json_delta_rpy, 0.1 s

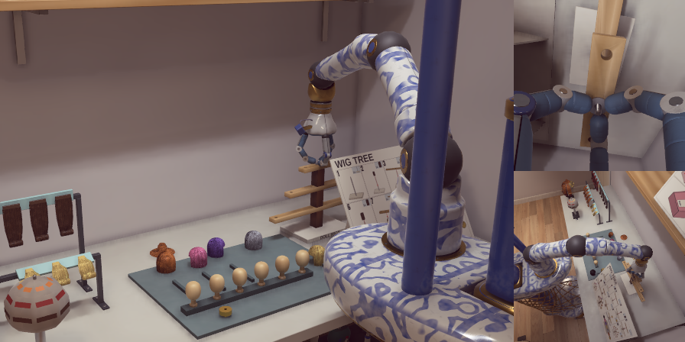R 627 -213 200, 0 0 -100, 95 -30 0, 14, tips 0 -16 132, 13 7 133, -12 7 132. Base. Camera -736 963 747, 78 -55 -30, -58 -82 1

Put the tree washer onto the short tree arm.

{"arm": {"grip": 0.12, "thumb": {"thumb_x": 0.0, "thumb_y": -1.1, "thumb_z": 0.0}}}
